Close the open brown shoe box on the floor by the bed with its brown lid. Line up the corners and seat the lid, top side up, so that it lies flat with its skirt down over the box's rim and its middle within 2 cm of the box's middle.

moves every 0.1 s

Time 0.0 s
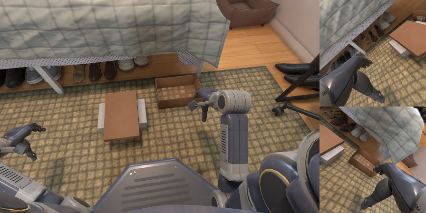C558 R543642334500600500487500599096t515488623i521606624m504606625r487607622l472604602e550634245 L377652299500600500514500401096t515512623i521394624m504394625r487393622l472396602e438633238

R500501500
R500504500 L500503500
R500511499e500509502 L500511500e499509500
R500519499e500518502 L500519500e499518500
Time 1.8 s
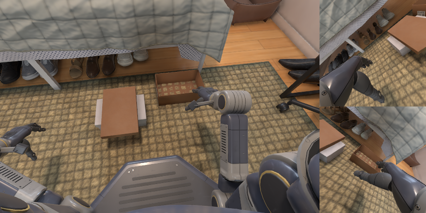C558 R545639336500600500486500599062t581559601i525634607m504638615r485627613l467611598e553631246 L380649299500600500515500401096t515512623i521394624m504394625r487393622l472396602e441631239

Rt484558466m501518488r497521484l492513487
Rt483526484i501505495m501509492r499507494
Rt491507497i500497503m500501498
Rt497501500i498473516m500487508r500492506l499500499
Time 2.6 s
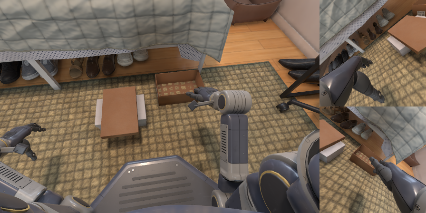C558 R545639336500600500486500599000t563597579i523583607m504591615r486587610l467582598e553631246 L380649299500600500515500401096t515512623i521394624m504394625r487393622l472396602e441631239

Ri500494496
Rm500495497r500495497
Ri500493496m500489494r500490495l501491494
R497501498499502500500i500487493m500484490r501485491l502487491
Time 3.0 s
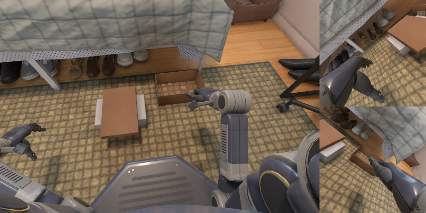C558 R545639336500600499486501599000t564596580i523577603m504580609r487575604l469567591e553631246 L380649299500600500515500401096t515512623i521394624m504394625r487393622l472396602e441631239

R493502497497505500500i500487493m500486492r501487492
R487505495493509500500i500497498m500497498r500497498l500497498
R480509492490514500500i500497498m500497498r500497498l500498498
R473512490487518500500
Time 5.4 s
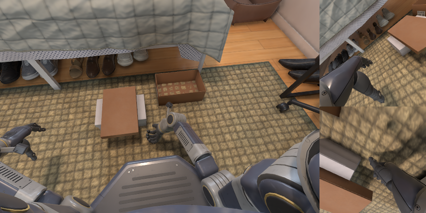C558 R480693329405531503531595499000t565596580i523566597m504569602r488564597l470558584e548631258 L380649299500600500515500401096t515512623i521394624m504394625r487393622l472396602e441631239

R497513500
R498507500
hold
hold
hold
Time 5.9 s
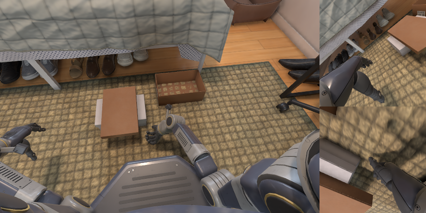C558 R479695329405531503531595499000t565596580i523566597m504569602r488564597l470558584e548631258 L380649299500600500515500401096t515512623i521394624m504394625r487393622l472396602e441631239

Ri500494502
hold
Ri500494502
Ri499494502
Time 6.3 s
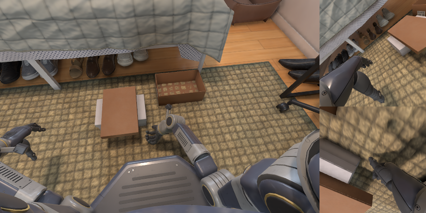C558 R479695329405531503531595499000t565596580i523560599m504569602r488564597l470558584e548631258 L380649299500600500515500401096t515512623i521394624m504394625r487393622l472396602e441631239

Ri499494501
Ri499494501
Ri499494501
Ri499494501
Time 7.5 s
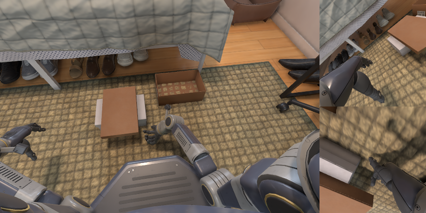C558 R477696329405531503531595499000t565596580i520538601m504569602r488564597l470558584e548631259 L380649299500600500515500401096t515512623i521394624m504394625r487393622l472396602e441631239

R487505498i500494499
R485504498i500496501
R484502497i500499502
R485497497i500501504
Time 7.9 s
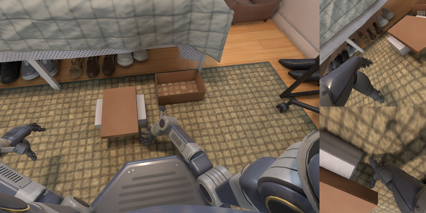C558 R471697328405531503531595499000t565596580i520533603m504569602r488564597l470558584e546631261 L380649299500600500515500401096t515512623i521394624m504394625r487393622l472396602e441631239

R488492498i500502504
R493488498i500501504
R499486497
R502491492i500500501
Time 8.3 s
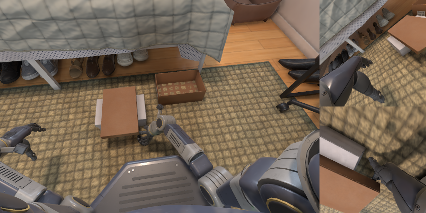C558 R468691327405531503531595499000t565596580i520535607m504569602r488564597l470558584e546631260 L380649299500600500515500401096t515512623i521394624m504394625r487393622l472396602e441631239

R502498486
R502501483
R502501483i500501500
R502501484
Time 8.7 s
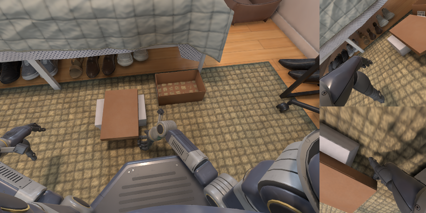C558 R469691319405531503531595499000t565596580i520535607m504569602r488564597l470558584e550631255 L380649299500600500515500401096t515512623i521394624m504394625r487393622l472396602e441631239

R502501486
R502501491
R501501495
hold
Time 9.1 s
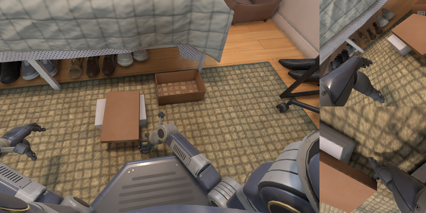C558 R470691316405531503531595499000t565596580i520536607m504569602r488564597l470558584e553631252 L380649299500600500515500401096t515512623i521394624m504394625r487393622l472396602e441631239

R500501499
hold
hold
R500503502i501510501
R500506504i502528492
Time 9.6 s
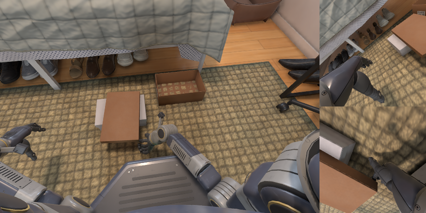C558 R470692316405531503531595499000t565596580i520540607m504569602r488564597l470558584e553631252 L380649299500600500515500401096t515512623i521394624m504394625r487393622l472396602e441631239

R499507508500501501500i501509484m500498498r500498498l500499499
R498508512500502501500i501502486m500499500r500500499l500499500
R496506516500503501500i501511498r500501500
R496504518500504501500i501515503r500501501l500500501
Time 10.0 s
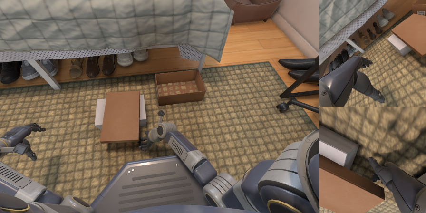C558 R469694322405530506530595498000t565596580i522556595m504568602r488564597l470557583e550631255 L380649299500600500515500401096t515512623i521394624m504394625r487393622l472396602e441631239

R496502519501504501500
R496501519501504502500i501506500
R495500518500505502500i500503500
R493500516500504501500
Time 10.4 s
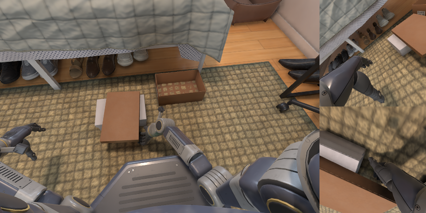C558 R466695330405527513527596496000t565596580i523566597m504568602r488564597l470557584e546631260 L380649299500600500515500401096t515512623i521394624m504394625r487393622l472396602e441631239

R490499512500503500500
R487497507500502500500
R488494502
R491492500
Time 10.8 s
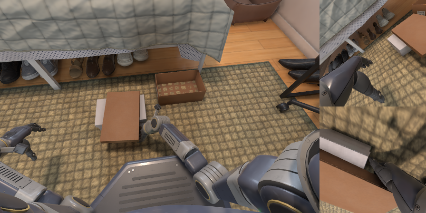C558 R462692333405528515527596496000t565596580i522566597m504568602r488564597l470557584e543630263 L380649299500600500515500401096t515512623i521394624m504394625r487393622l472396602e441631239

R494493500
R496496500
hold
hold
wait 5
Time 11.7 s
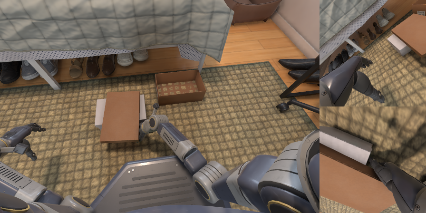C558 R460691333405528515527596496000t565596580i522566597m504568602r488564597l470557584e543630264 L380649299500600500515500401096t515512623i521394624m504394625r487393622l472396602e441631239

Ri500491490m500491489r500491490l501494491
hold
Ri500492490m501491489r500492489l500494491
R500501500i500494490m501493489r501494489l500496491
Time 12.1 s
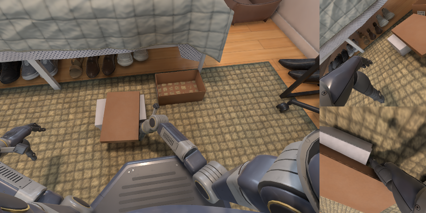C558 R460691333405528515527596496000t565596580i522557586m505558590r487555586l470551574e543630264 L380649299500600500515500401096t515512623i521394624m504394625r487393622l472396602e441631239

Ri500494490m500493488r501494489l500496491
Ri500494489m500493488r500494489l500496491
R500501500i500495489m500494487r500494488l500496491
Ri500497493m500496493r500497492
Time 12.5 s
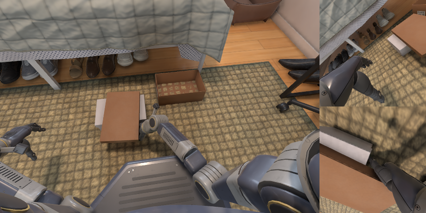C558 R460691333405528515527596496000t565596580i522550572m505550574r488547571l471546562e543630264 L380649299500600500515500401096t515512623i521394624m504394625r487393622l472396602e441631239

Ri500500501m500500501r500500501l500500501
Rt499500500i500501500m500501500r499500500l500500501
Ri500500499m500500499l500501500
Rt499501499i500500499m500500498r500500499l500500499
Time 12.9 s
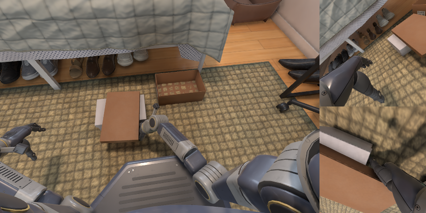C558 R460691333405527515527596496000t564596580i522550571m505550573r487547570l471546562e543630264 L380649299500600500515500401096t515512623i521394624m504394625r487393622l472396602e441631239

Rt497502499i500500498m500500498r500500498
Rt496502499m500500498
Ri500500497m500500497r500500498l500500499
Rt497501499m500500497r500500498
Rt496501499i500500498m500500497r500500498
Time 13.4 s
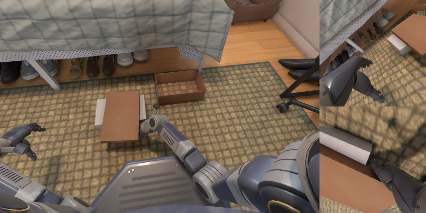C558 R460691333405527515527596496000t559598579i522550568m505550570r488547567l471546561e543630263 L380649299500600500515500401096t515512623i521394624m504394625r487393622l472396602e441631239

Rt496502499i500500498m500500497r500500498l500500499
Rt496501499i500500498m500500497r500500498
Ri500500498r500500498l500500499
Ri500500498m500500497r500500498l500500499
Ri500500498r500500498
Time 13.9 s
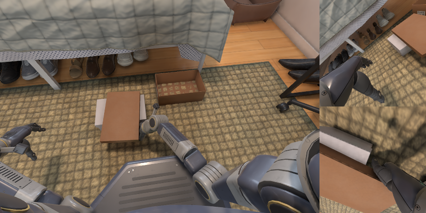C558 R460691333405527515527596496000t554600577i522550566m505550566r488547565l471546560e543630263 L380649299500600500515500401096t515512623i521394624m504394625r487393622l472396602e441631239

Ri500500498m500500498r500500498l500500499
Ri500500498m500500498r500500498
Rt501500501m500500498r500500498l500500499
Rt504499501i501500498m500500497r500500498
Rt506498502r500500498l500500499
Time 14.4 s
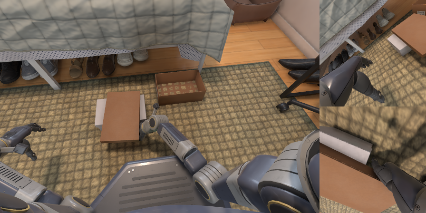C558 R460691333405527515527596496000t556599578i523550564m505549563r488547562l471546559e543630264 L380649299500600500515500401096t515512623i521394624m504394625r487393622l472396602e441631239

Rt508497502i500500498
R500499500t507497501i500500498m500501497r500500498
R500497500l500500499
R500493500i500500498m500501497r500500498
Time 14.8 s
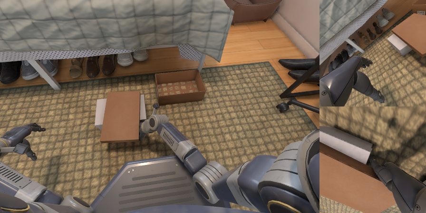C558 R460690333405528515527596496000t564596579i523549563m505548562r488547560l471546558e543630263 L380649299500600500515500401096t515512623i521394624m504394625r487393622l472396602e441631239

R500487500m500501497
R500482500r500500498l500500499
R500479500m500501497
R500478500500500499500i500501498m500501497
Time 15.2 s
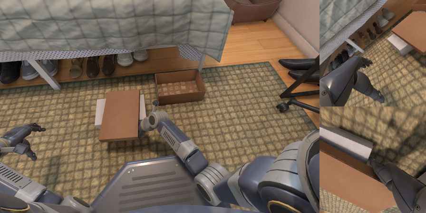C558 R460682333405528515527596496000t564596579i523549563m505548560r488546558l471546557e544630262 L380649299500600500515500401096t515512623i521394624m504394625r487393622l472396602e441631239

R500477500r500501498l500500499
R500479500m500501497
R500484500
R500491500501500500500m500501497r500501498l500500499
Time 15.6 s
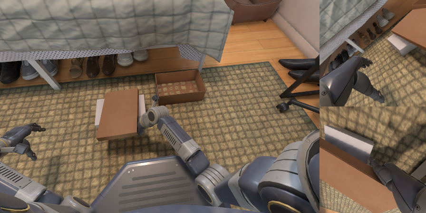C558 R460673333405529515529596496000t564596579i523549563m505547559r488546558l471546556e544630261 L380649299500600500515500401096t515512623i521394624m504394625r487393622l472396602e441631239

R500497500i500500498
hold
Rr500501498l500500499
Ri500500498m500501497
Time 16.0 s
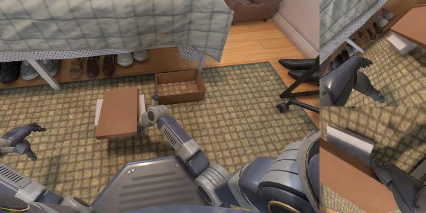C558 R460672333406529515529596496000t564596579i523549562m505547558r488545557l471546555e544630261 L380649299500600500515500401096t515512623i521394624m504394625r487393622l472396602e441631239

R501500502500501500500
R503499504500503501500r500501498
R508497509501507502500l500500499
R513496515501511502500i500500498
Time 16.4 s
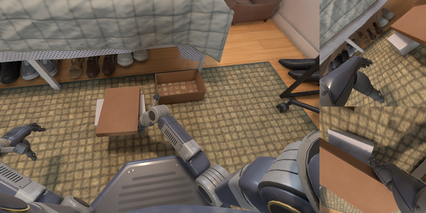C558 R462672335406528520527596495000t564596579i523548562m505547558r488545556l471546554e545630261 L380649299500600500515500401096t515512623i521394624m504394625r487393622l472396602e441631239

R516496520501514502500r500501498
R519495522502516503500
R521494524502517503500l500500499
R522495524502517503500r499501498
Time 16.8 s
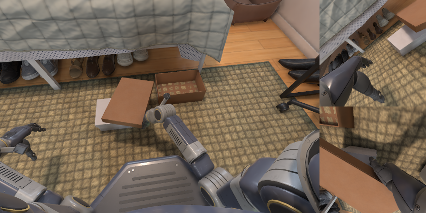C558 R470669346413524542522597491000t564596579i522548562m505547558r488544555l471546553e547631259 L380649299500600500515500401096t515512623i521394624m504394625r487393622l472396602e441631239

R523496524502517503500
R524498524502517503500
R524498523502517502500r500501498
R523500522502516502500
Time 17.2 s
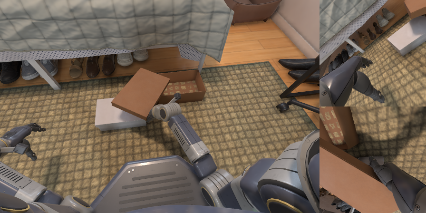C558 R481667357426519564516598488000t564596579i522548562m505547558r487544554l471545553e547631258 L380649299500600500515500401096t515512623i521394624m504394625r487393622l472396602e441631239

R519500518502513501500r500501498
R513500512502509501500r500501498
R507500507501506501500
Rr500501498
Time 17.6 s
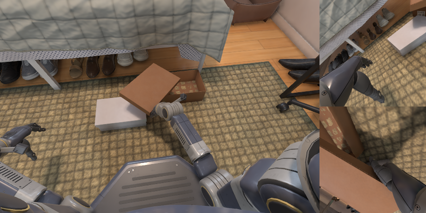C558 R488667364436517575512599488000t564596579i522548561m505546558r487543552l471545553e547631258 L380649299500600500515500401096t515512623i521394624m504394625r487393622l472396602e441631239

hold
hold
R504501503501502499500i501501498m500501497r500501498
R509501507501505500500
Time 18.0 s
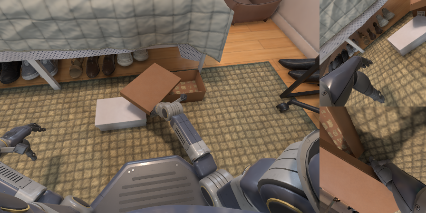C558 R488667364437517576513599488000t564596579i523548561m505546558r488543552l471545553e547631258 L380649299500600500515500401096t515512623i521394624m504394625r487393622l472396602e441631239

R515502513502510501500
R520503517502514500500r500501498
R519503515502513500500
R515503512502511500500e487498499
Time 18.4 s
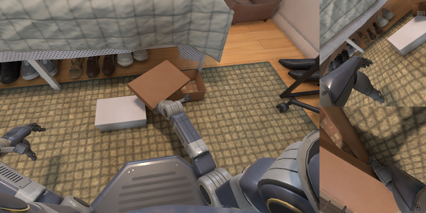C558 R496668371451515586510599489000t565596579i523548561m505546557r488543552l471545553e546631259 L380649299500600500515500401096t515512623i521394624m504394625r487393622l472396602e441631239

R513503511501510500500e477497497
R513504510501509500500e473496497
R517506511501511500500e468494497
R519509512501514499500e462490500
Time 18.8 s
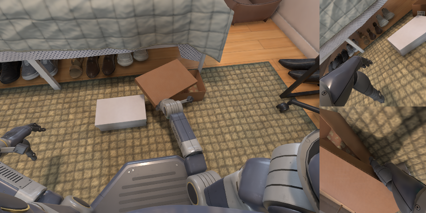C558 R503669376465513593508599489000t565596579i523548561m505546557r488543552l471545553e534629258 L380649299500600500515500401096t515512623i521394624m504394625r487393622l472396602e441631239

R521511514502516499500e456484505
R523513515502517499500e449477511
R522516513501518500500e446469520
R521518511501517500500e448461531
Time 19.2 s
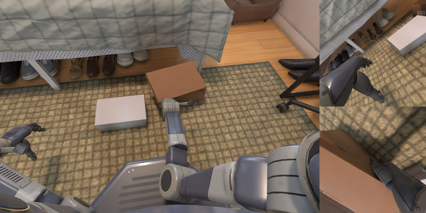C558 R513675383489511599506599490000t565596579i523548561m505546557r488543552l471545553e514619262 L380649299500600500515500401096t515512623i521394624m504394625r487393622l472396602e441631239

R518517509501515499500e456455540
R511514506500511499500e469458541
R510512504500509500500e481457544
R508510503500507500500e490456550
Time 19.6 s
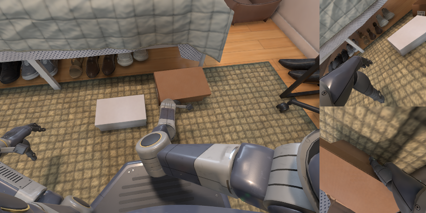C558 R520681386507510599505599490000t565596579i523548561m505546557r488543552l471545553e500601280 L380649299500600500515500401096t515512623i521394624m504394625r487393622l472396602e441631239

R503507503500505500500e500465542
R502506503500504500500
R503509501500503500500
R502512500
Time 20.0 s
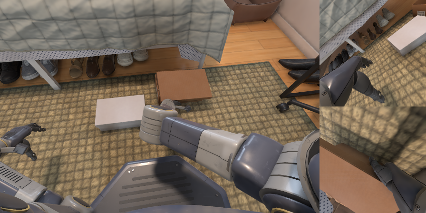C558 R521684387512509599504599490000t565596579i523548561m505546557r488543552l471545553e502593294 L380650299500600500515500401096t515512623i521394624m504394625r487393622l472396602e441631239

R500512500
R498510500e504504502
R496507499e501503499
R495504499e499500500
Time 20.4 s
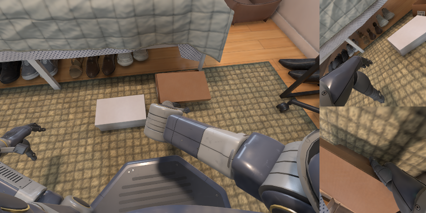C558 R520688387513509599504599490000t565596579i523548561m505546557r488543552l471545553e505595295 L380649299500600500515500401096t515512623i521394624m504394625r487393622l472396602e441631239

R494503500e500498501
R494504499e500499501
R495506499499500499500e503500503
R499509499498500497500e506500506
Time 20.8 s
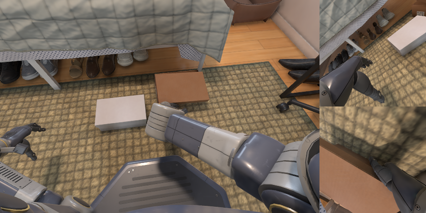C558 R518689386513510599505599489000t565596579i523548561m505546557r488543552l471545553e506595296 L380649299500600500515500401096t515512623i521394624m504394625r487393622l472396602e441631239

R500511499497500497500e508501508
R501511500497501497500e510502508
R500510501497501497500e510503505
R501509500497500497500e508504503
